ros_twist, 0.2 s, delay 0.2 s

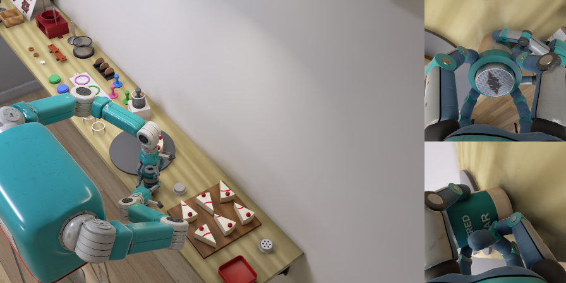R 442 62 20, 76 46 -47, -65 45 -62, 16, tips 0 -48 122, -14 0 91, 0 -19 72, -50 0 128. L 457 71 109, 0 0 -100, -13 -99 0, 60, tips 0 36 123, 36 0 123, 0 -37 123, -37 0 123. Camera -253 -1000 1626, 48 50 -72, 76 -64 6

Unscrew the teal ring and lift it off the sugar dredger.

right_twist: {linear: {x: 0.000, y: 0.000, z: 0.000}, angular: {x: 0.00, y: 0.00, z: 0.00}}
right_gripper: {position: 0.001}
right_thumb: {thumb_x: 0.000, thumb_y: 0.000, thumb_z: 0.000}
right_index: {index_x: 0.000, index_y: 0.000, index_z: 0.000}
right_middle: {middle_x: 0.000, middle_y: 0.000, middle_z: 0.000}
right_ring: {ring_x: 0.000, ring_y: 0.000, ring_z: 0.000}
left_twist: {linear: {x: 0.000, y: -0.002, z: 0.000}, angular: {x: -0.04, y: -0.01, z: 1.99}}
left_gripper: {position: 0.045}
left_thumb: {thumb_x: 0.000, thumb_y: 0.000, thumb_z: 0.000}
left_index: {index_x: 0.000, index_y: 0.000, index_z: 0.000}
left_middle: {middle_x: 0.000, middle_y: 0.000, middle_z: 0.000}
left_ring: {ring_x: 0.000, ring_y: 0.000, ring_z: 0.000}
